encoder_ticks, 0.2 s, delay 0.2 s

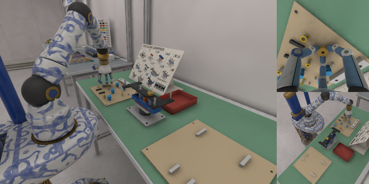R joints -31 40 20 92 -16 51 52, 418 360 873, 0 -1 -100, 100 9 0, 27, tips 0 -22 147, 18 11 147, -19 11 147. Torso joints 505. Base. Camera 92 -544 1269, 49 75 -44, 83 -56 -1
1693,2504,2275,3091,1860,2634,2643,27,0,-22,147,18,11,147,-19,11,147,505,0,0,2048

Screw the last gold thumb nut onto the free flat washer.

1695,2495,2277,3092,1863,2641,2640,9,0,-12,143,7,4,142,-9,5,143,505,0,0,2048
